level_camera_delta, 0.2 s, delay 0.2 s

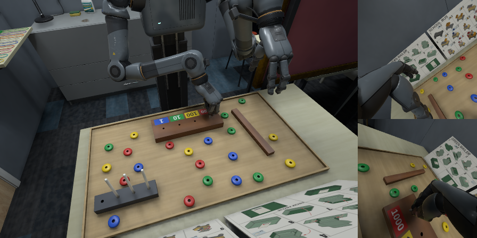R 109 552 575, -6 100 4, 71 7 -70, 0, tips 17 39 124, 24 48 124, 6 54 125, -13 41 60. L 233 323 466, 0 100 0, -26 0 96, 96, tips 17 13 122, 29 -106 123, 6 -107 125, -13 -40 67. Base. Camera 631, -3 72 69, 100 4 0

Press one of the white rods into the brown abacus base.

R503517498500500500532t500484500i503525501m500518500r500499507 L500500500t500500500r500500500 B500500500
